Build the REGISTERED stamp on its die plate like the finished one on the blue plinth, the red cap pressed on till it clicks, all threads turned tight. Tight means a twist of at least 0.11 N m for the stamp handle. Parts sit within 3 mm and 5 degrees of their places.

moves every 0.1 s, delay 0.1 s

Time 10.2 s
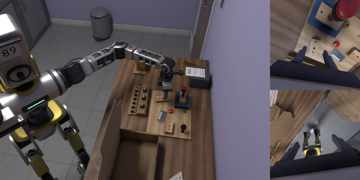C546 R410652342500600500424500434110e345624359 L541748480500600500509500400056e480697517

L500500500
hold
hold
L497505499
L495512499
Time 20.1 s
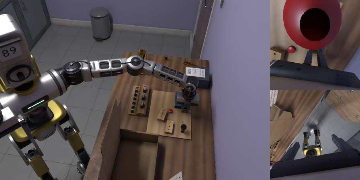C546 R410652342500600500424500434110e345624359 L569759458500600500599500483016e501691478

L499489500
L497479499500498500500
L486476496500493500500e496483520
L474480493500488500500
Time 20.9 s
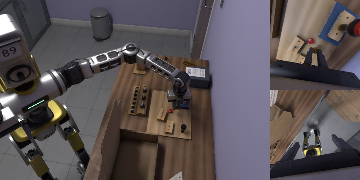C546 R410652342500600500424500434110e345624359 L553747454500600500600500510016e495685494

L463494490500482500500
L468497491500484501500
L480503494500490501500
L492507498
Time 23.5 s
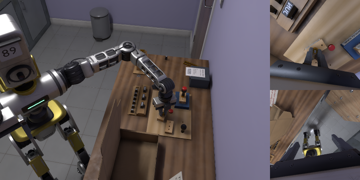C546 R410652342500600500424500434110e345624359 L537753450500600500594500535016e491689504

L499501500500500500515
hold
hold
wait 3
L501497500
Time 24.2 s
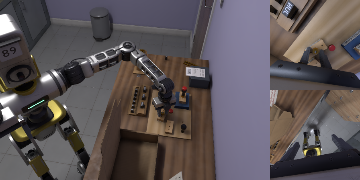C546 R410652342500600500424500434110e345624359 L537753450500600500594500535031e490689504

L501488500
L502480498500497500503
L507478492500490500500
L514481486500483500503
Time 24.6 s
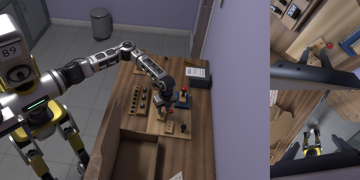C546 R410652342500600500424500434110e345624359 L538748449500600500592500538034e490689504

L519488482500477500500e512485475
L522494480500473500503e513487471
L523495479500472500500e512488468
L522497479500473500504e511492467
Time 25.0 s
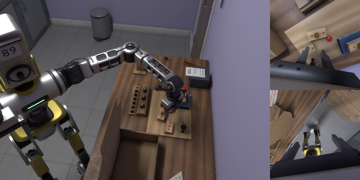C546 R410652342500600500424500434110e345624359 L546743441500600500573500568041e495683494

L522496479500473499500e510493466
L522497479500473500503
L522496479500473500500
L520497480500474499500
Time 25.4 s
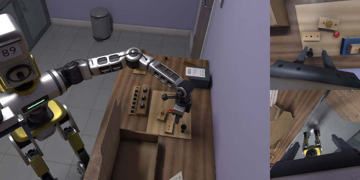C546 R410652342500600500424500434110e345624359 L556741432499600500540500592048e500680479

L515502486500481499500
L509506492500489500500
hold
L501501499
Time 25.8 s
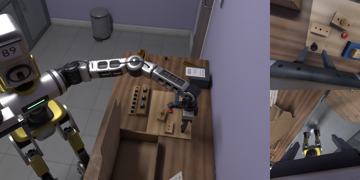C546 R410652342500600500424500434110e345624359 L562742427499600500516500599048e501682466

hold
hold
hold
L500511499
L500522498
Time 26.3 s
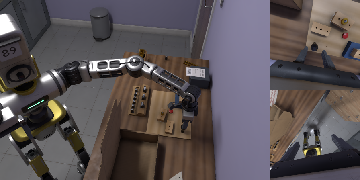C546 R410652342500600500424500434110e345624359 L562742427500600500517500599048e501682466

L500525498
L500521499
L500512500
L500505500500500500460
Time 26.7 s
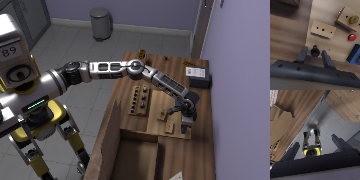C546 R410652342500600500424500434110e345624359 L562752426499600500517500599048e502686464

L500500500500500500460
L500500500500500500460
L500500500500500500490
L500499500500500500490
L500493500500500500490
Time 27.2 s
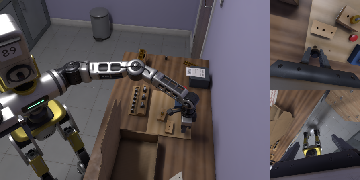C546 R410652342500600500424500434110e345624359 L562753426499600500517500599028e502686464

L500487500
L500480501500499499500
L498477502500497500500
L491478509500490500500
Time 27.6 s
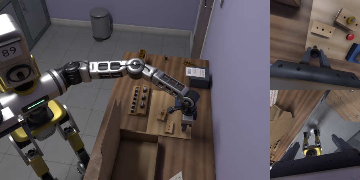C546 R410652342500600500424500434110e345624359 L562748426500600500516500599027e502684465

L484483516500481500500
L479489521500474500500
L477495523500472501500
L476498524500471501500
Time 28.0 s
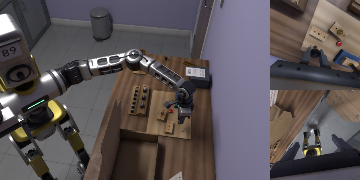C546 R410652342500600500424500434110e345624359 L556740432501600500491500600027e500680478

L476498524500471501500
L476498524500471501500
L477498523500471500500
L478499522500472500500
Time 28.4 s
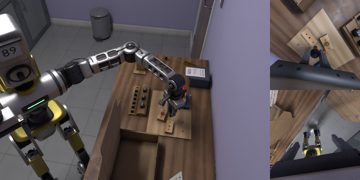C546 R410652342500600500424500434110e345624359 L545739442500600500450500587027e495682494

L480501520500475501500
L487505513501484501500
L495507505501493500500
L499506501
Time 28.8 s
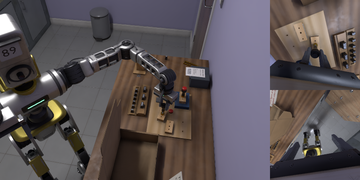C546 R410652342500600500424500434110e345624359 L537740450500600500424500565027e490687505

hold
hold
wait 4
L501500499
L501501499
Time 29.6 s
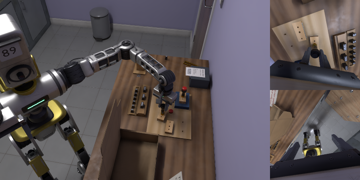C546 R410652342500600500424500434110e345624359 L537741451500600500423500564027e490688505

L501503499
L501505500
L500506500
L500505500
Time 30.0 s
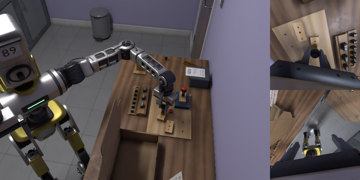C546 R410652342500600500424500434110e345624359 L537742450500600500423500564027e490688505

L500503500
hold
hold
L500502500500523500500
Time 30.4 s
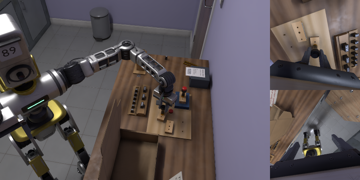C546 R410652342500600500424500434110e345624359 L537743450500600500423500564027e490688505

L500503500500546500500
L500503500500556500500
L500503500500557500500
L499503500501557501500
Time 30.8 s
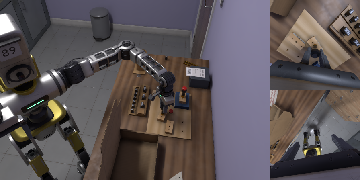C546 R410652342500600500424500434110e345624359 L537744450501600499476501597027e490688505

Re500500501 L499503500501557500500e501496499
L499503500501557500500
L500503500501557500500
L500503500501557500500
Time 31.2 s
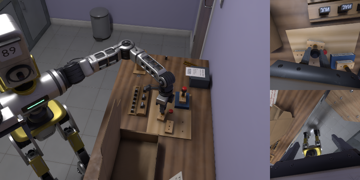C546 R410652342500600500424500434110e345624359 L537743450500600500556500583027e490687505

L500503501500556500500
L500503501500557500500
L499503501501557500500
L499503501501557500500
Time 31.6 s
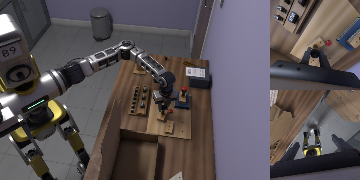C546 R410652342500600500424500434110e345624359 L537744450500600499599500514027e490688505

L500503501501557500500
L500503501500557500500
L500503501500557500500
L500503501500557500500
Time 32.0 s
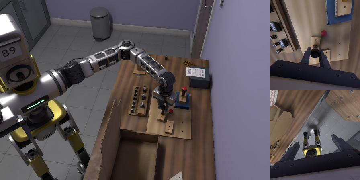C546 R410652342500600500424500434110e345624359 L537744450500600500577500436027e490688505

L500503501500557500500
L500503501500557500500
Re500500500 L500503501500556500500e500497500
L500503500500556501500
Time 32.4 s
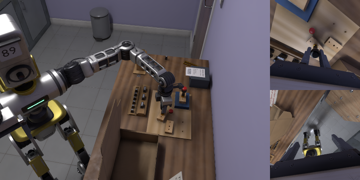C546 R410652342500600500424500434110e345624359 L537744450501600500505500400027e490689505

L500503500500553501500
L500503500499534500500
L500503501499513500500
hold
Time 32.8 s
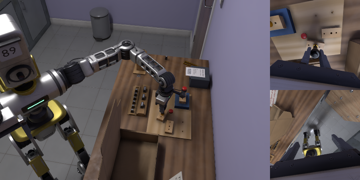C546 R410652342500600500424500434110e345624359 L537744450501600500447501415027e490688505

hold
L500502500500501501512
L500502500500498501500
L500501500499478500500
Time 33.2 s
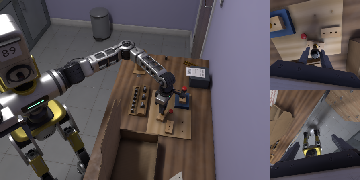C546 R410652342500600500424500434110e345624359 L537744450500600501446501416039e490688505

L500498500499457499500
L500498500500447500500
L500499499500446500500
L500500499500445500500
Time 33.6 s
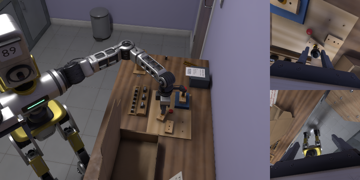C546 R410652342500600500424500434110e345624359 L537744450500600500506500400039e490688505

L500500500500445500500
L500500500500445500500
L500500500500445500500
L500500500500445500500
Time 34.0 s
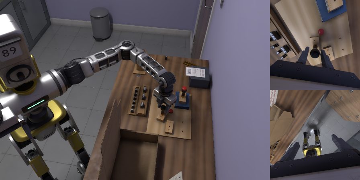C546 R410652342500600500424500434110e345624359 L537744450500600500576500436039e490688505

L500500501500445500500e499497501
Re500500499 L500500500500445500500
L500500500500446500500
L500501500500446500500
